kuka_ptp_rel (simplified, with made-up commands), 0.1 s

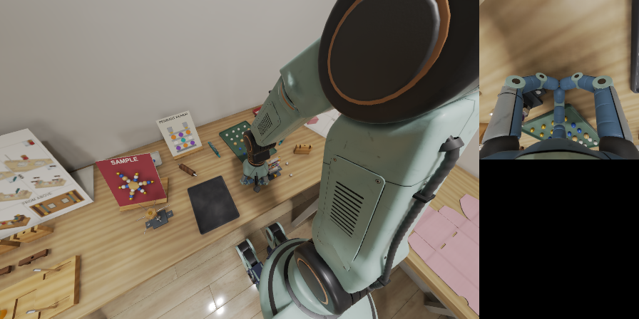R joints 3 6 138 1 26 -35, 287 -18 13, -1 0 -100, 86 52 -1, 3, tips 0 -10 132, 8 5 132, -8 5 132. Torso joints 166. Base. Head -28 55. Camera 44 176 605, 51 -27 -82, -47 -88 0

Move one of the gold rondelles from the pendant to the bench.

PTP_REL {A1 -0.09, A2 0.71, A3 0.09, A4 0.00, A5 -0.80, A6 0.08}
GRIP(0.2)
